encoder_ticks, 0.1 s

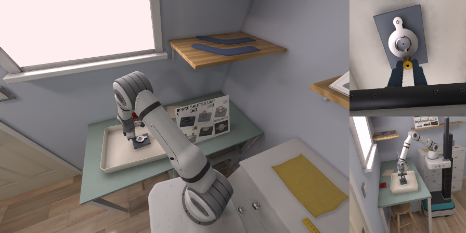R joints -33 50 99 0 30 121, 524 297 70, 0 0 -100, -100 -2 0, 18. Torso joints 598. Base. Head -14 48. Camera 0 131 828, 65 -16 -74, -24 -97 0
1678,2621,3180,2053,2391,3423,18,598,0,0,2048,1890,2594

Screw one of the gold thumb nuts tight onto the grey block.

1676,2617,3184,2045,2387,3541,9,598,0,0,2048,1891,2593
